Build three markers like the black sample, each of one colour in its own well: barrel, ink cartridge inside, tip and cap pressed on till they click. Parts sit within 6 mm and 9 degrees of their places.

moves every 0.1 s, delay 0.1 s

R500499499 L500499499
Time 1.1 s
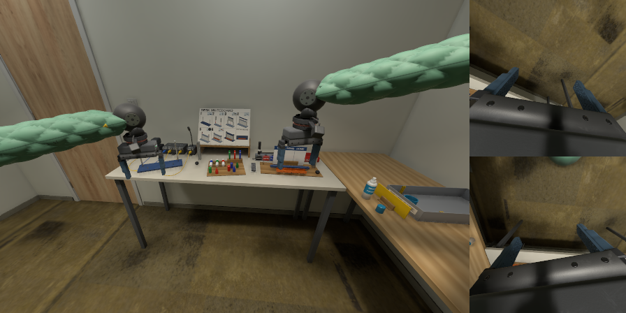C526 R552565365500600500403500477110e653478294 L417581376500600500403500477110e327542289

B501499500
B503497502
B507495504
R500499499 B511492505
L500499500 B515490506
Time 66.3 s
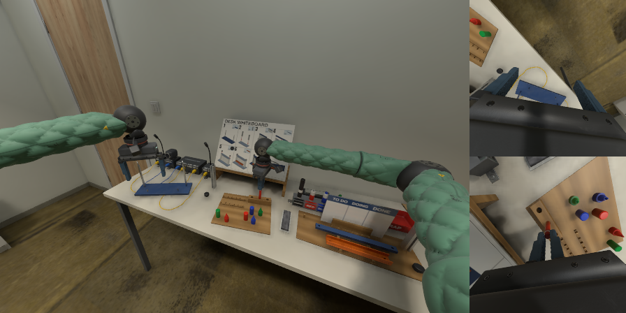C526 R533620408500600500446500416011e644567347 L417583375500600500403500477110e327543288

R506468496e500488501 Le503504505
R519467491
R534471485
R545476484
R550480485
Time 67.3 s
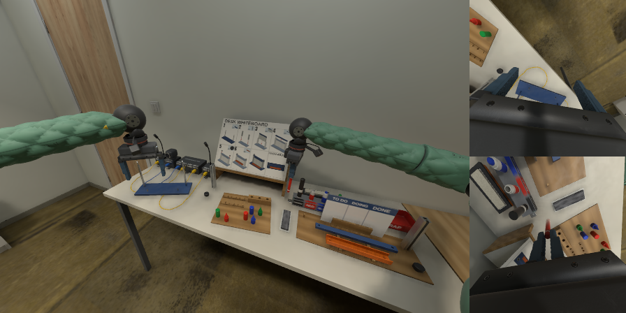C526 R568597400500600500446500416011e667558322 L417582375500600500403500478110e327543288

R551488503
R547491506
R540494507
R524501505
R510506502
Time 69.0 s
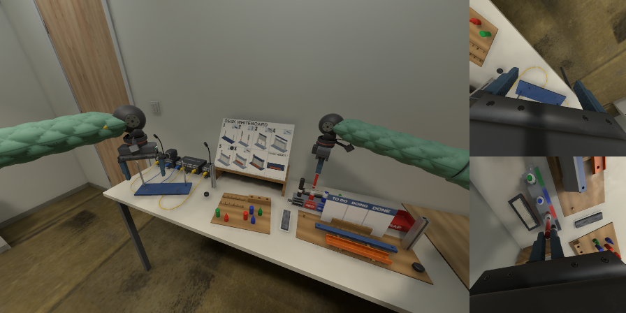C526 R596595403500600500446500416011e677559307 L417582375500600500403500477110e327543288

R499512499
R500517499500500499500
R500526499e499503504
R499535498e499504503
R499537499
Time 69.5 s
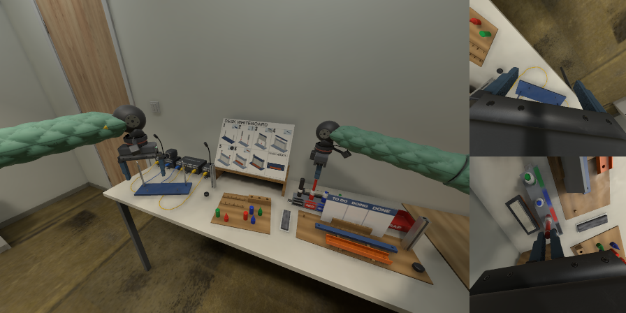C526 R596604403502600499446500416011e677560307 L417583375500600500403500478110e327543288

R499536499
R499525499
R500515498
R500505498
hold
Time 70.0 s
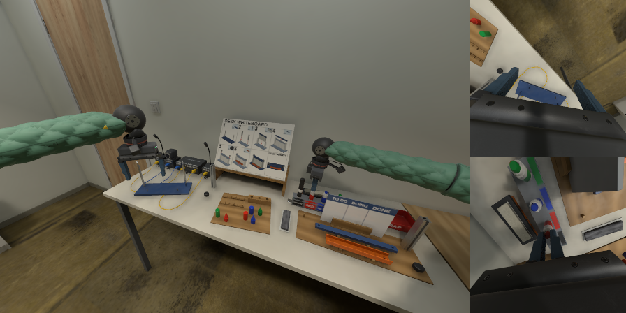C526 R596620403502600499446500416011e677563306 L417583375500600500403500478110e327543288

hold
hold
R499498499500500500513
hold
hold
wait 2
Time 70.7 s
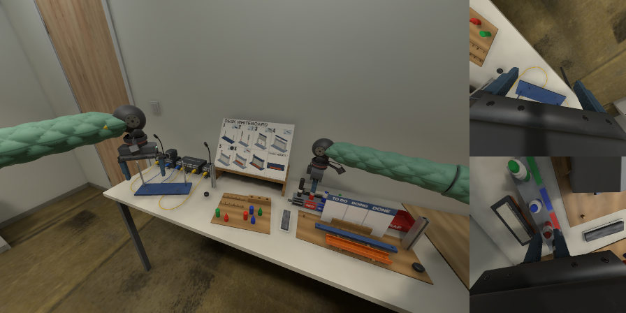C526 R596620403502600499446500416024e677563306 L417583375500600500403500478110e327543288

hold
R499495499
R499490499
R493486494
R483485487
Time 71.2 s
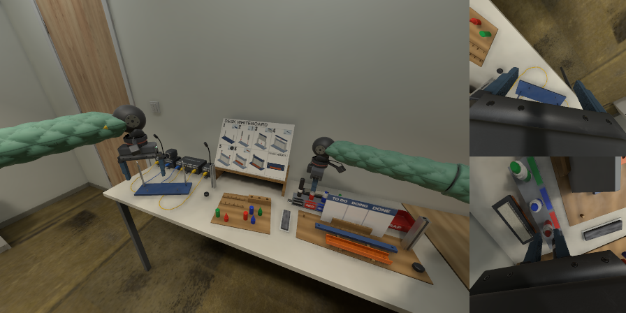C526 R596618403502600499446500416024e677563306 L417583375500600500403500478110e327543288

R472488480500500500503
R461492476
R455496476e488500521
R451500478500500501500e485501525
R450502482e483502528
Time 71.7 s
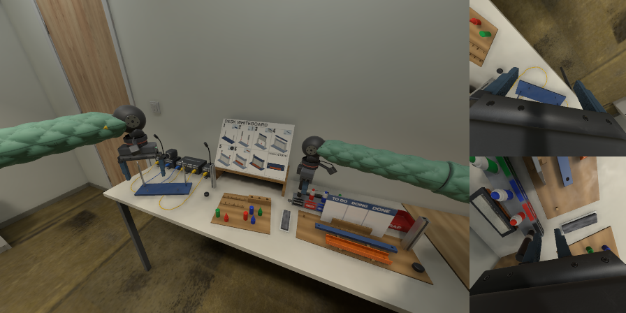C526 R578615393502600499446501416027e675563311 L417583376500600500403500477110e327543288

R449504484e478505533
R449506488500500501500e474505536
R448508490e472507537
R449509494e468507539
R449511497
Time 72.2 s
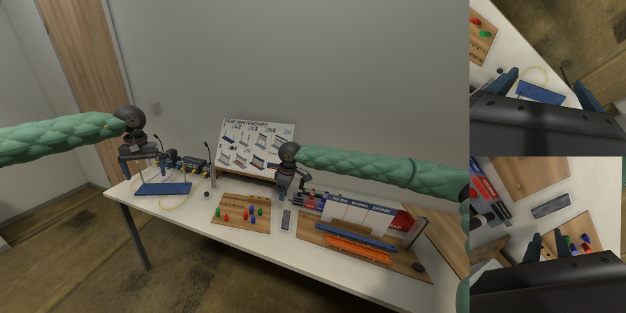C526 R551618386501600500446500416027e664564326 L417582375500600500403500478110e327543288

R453514500
R458518502
R470519502501500501500
R485516500
R496511499
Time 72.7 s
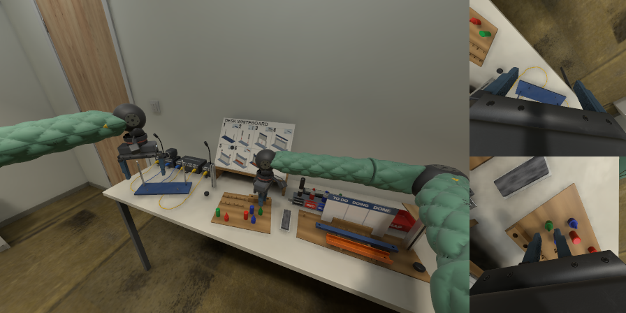C526 R532626387500600500446500416027e650568342 L417582375500600500403500478110e328542288

R500504499
hold
hold
hold
hold
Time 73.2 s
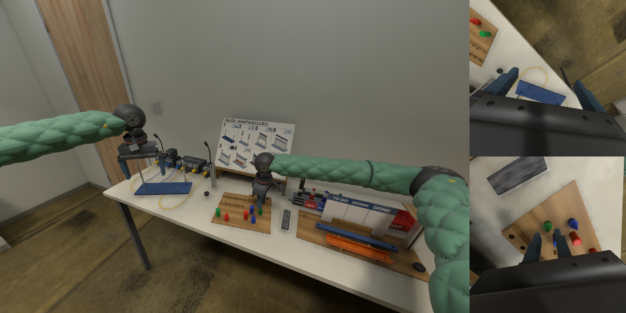C526 R531629387500600500446500416027e649569342 L417582375500600500403500477110e327543288

hold
R501499499
hold
hold
hold
R499502499
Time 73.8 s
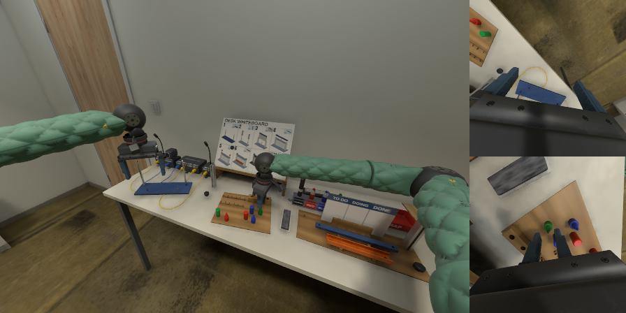C526 R531629387500600500446500416027e649569342 L417582375500600500403500478110e327543288

R499507499
R500513499
R500516499e494505504
R500514499500500499500
R500509499
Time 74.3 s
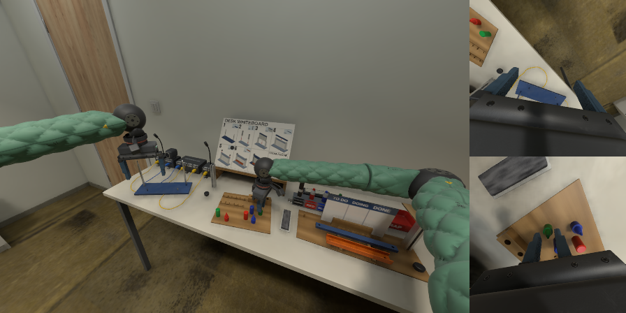C526 R531636387500600500446500416027e649571342 L417582375500600500403500478110e327543288

R500504499
R500500499
R500499499500500500473
hold
R499498499
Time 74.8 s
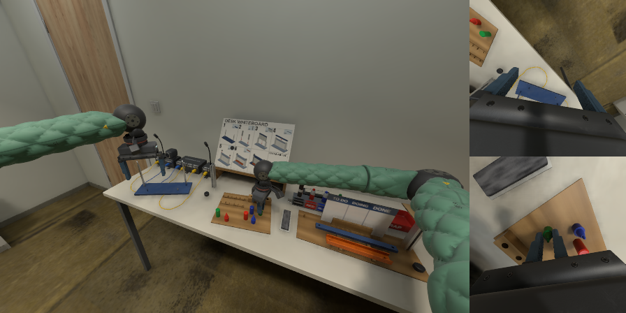C526 R531638387501600500446500416013e648572342 L417582375500600500403500478110e327543288

hold
hold
hold
R501492499
R504485499
R516479499
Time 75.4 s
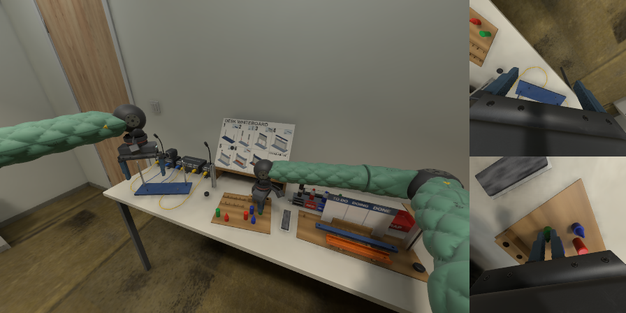C526 R531636387501600500446500416012e648572342 L417582375500600500403500478110e327543288

R529477500
R541477501
R547479501
R550482502e529489469
R549484502
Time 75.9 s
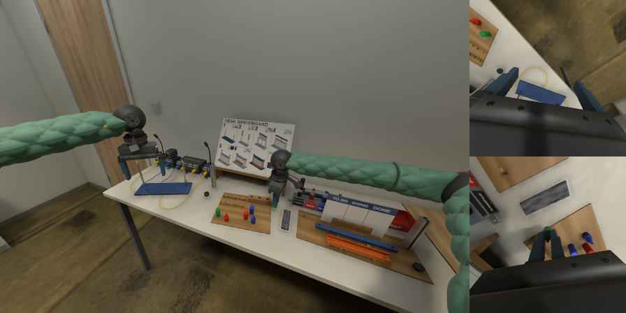C526 R550626388500600500446500416012e660567331 L417582375500600500403500478110e327543288

R549484502
R549484502
R551484502
R551484502
R551484502
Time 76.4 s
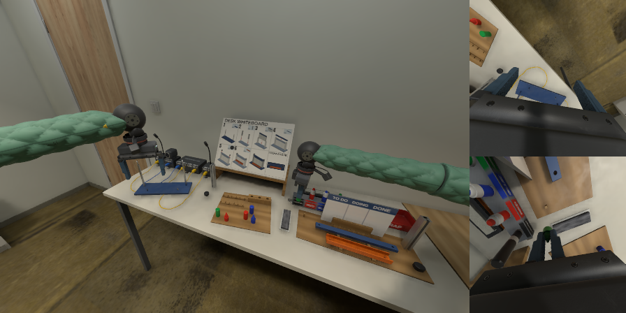C526 R577618390500600500446500416012e674563312 L417582375500600500403500477110e327543288

R550485502e514494474
R550484502e513493474
R549484502500500500500
R551486502
R550487503
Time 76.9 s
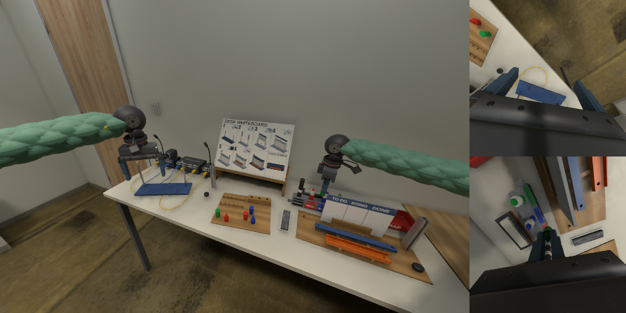C526 R604611391500600499446499416012e683561295 L417583376500600500403500477110e327543288

R544491502
R536496501
R522502500
R509506500
hold
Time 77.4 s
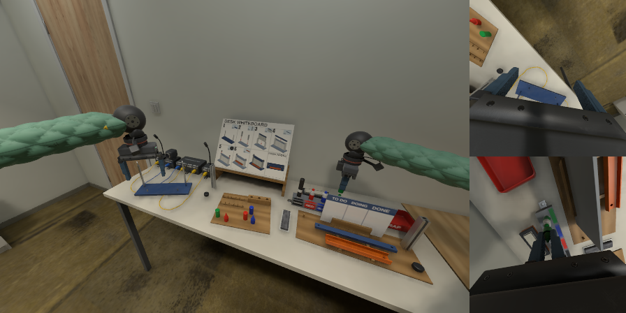C526 R622610393500600499446499416012e686560284 L416583376500600500403500477110e326543288

R500501499
hold
hold
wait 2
R498497499
hold
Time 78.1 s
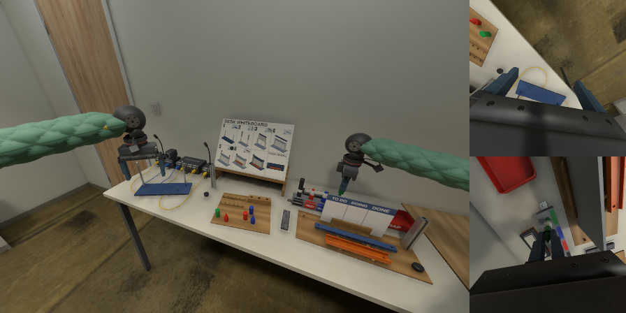C526 R622611393500600500446500416012e687560284 L417583376500600500403500478110e326543288

hold
hold
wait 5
R499502499
R500506499
R500509499
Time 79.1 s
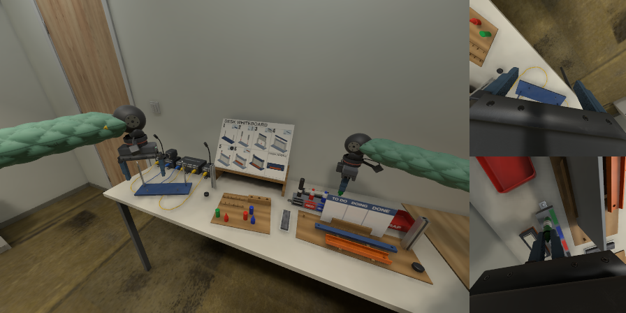C526 R622611393500600500446500416012e687560284 L417583376500600500403500478110e326543288

R500509499
R499509498
R499509498
R499509499
R499512499
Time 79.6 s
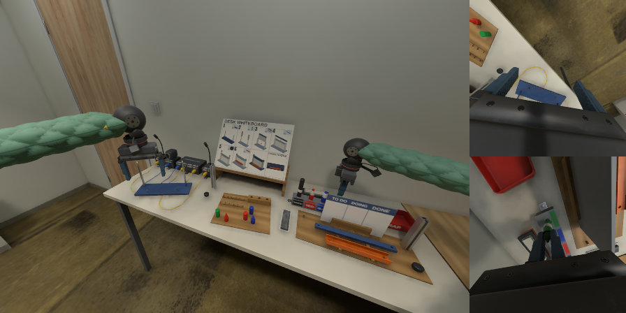C526 R622617393500600500446500416012e687561284 L417583376500600500403500478110e327543288

R500514499500500500500
R500513499
R500513498
hold
hold
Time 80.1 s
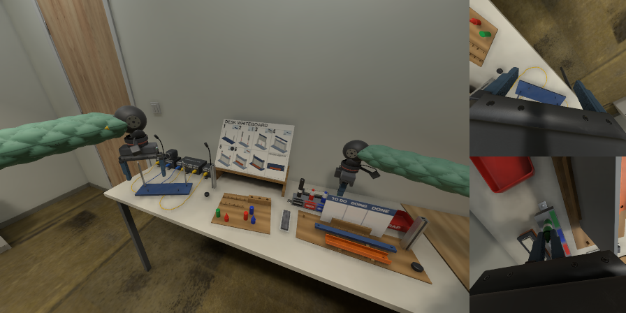C526 R622618394500600501446501416012e687561285 L417583376500600500403500477110e327543290

hold
R501506499
R501500498499500500515
R500498498
R500498498
hold
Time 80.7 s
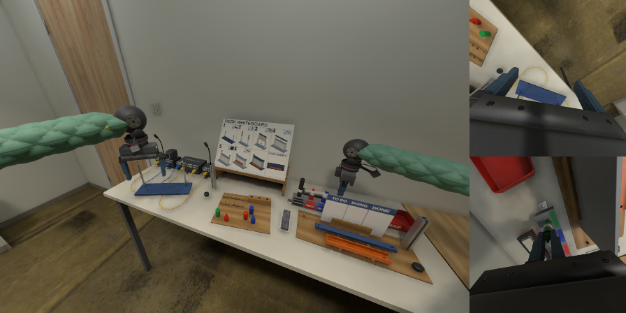C526 R622617393500600499446499416020e687561284 L417583376500600500403500478110e327543289

R499497498
R499490498
R498482499
R495476499
R489476498
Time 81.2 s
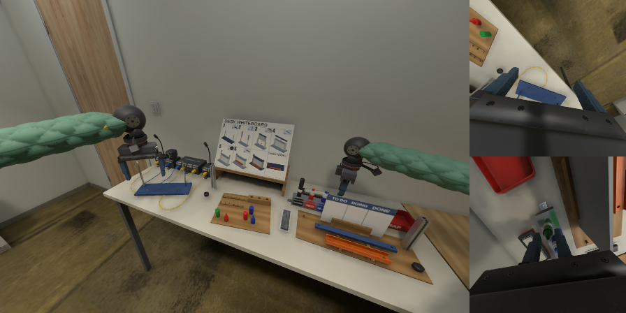C526 R622614393500600500446500416027e687560284 L417582376500600500403500478110e326543288

R473483497
R458492497
R449500496
R446504494e486501533 Le503503505
R444506493e484501536
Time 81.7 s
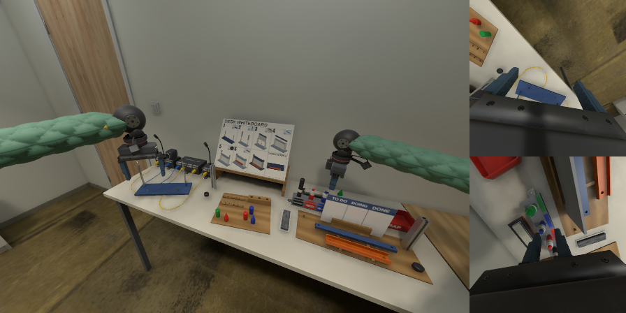C526 R609608392500600500446500416027e684561292 L416583376500600500403500477110e326543288

R444506492e482502538
R445508491e481503538
R445508491
R445508490
R445509489
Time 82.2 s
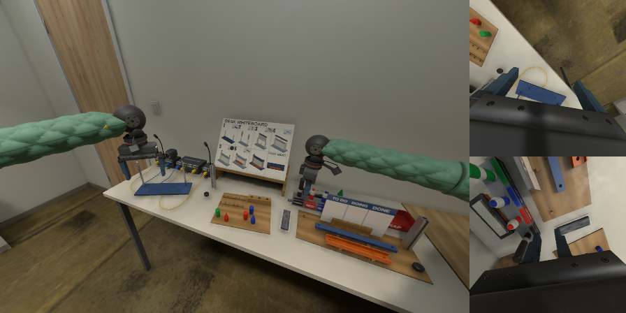C526 R578612388501600500446500416027e676561309 L417582376500600500403500478110e327543288

R446508489
R445508488e470505541
R446508488e470506539
R445509487e466508540
R446510486e465507539
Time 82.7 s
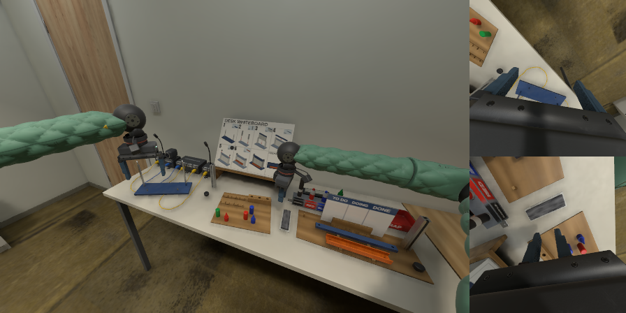C526 R549617383501600500446500416027e663564328 L417582375500600500403500478110e327543288

R449512485 Le502501503
R453515486
R460515488
R475518491
R489515495
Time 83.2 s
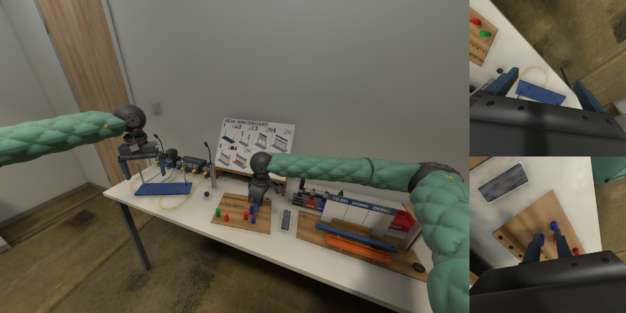C526 R524625377501600500446500416027e646567345 L417582375500600500403500478110e327542288

R498508498
hold
R501499499
hold
hold
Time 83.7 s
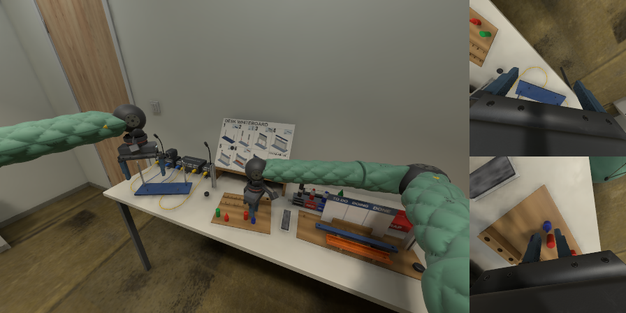C526 R521629375500600500446500416027e644570347 L417582375500600500403500478110e327542288

hold
R500499499501500500500
R501499499
hold
hold
hold
